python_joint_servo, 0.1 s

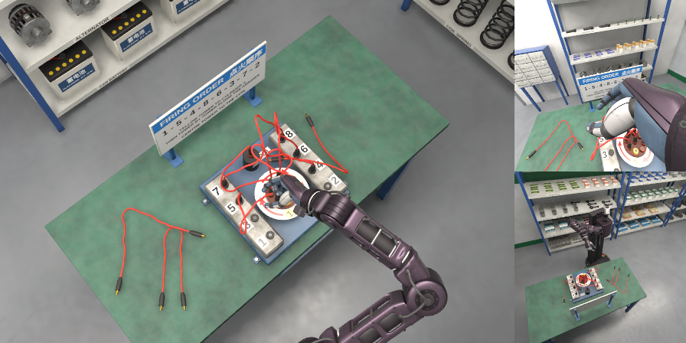R joints 46 129 -26 110 121 -46 64, 373 -414 481, 53 50 -68, 69 -73 1, 15, tips 13 20 105, 13 59 105, 5 36 63, -9 34 56, -18 33 50. Torso joints 661. Base. Camera 157 -23 1744, 20 -32 -93, -83 -56 1
arm.servo_j([0.796, 2.249, -0.462, 1.912, 2.117, -0.801, 1.111])
arm.gripper.move(0.015)
arm.move_thumb(0.013, 0.020, 0.105)
arm.move_index(0.013, 0.059, 0.105)
arm.move_middle(0.005, 0.036, 0.063)
arm.move_ring(-0.009, 0.034, 0.056)
arm.move_little(-0.018, 0.033, 0.050)
torso.move(0.661)
base.move(0.000, 0.000, 0.000)

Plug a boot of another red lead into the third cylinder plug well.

arm.servo_j([0.791, 2.223, -0.461, 1.926, 2.110, -0.789, 1.102])
arm.move_ring(-0.009, 0.034, 0.055)
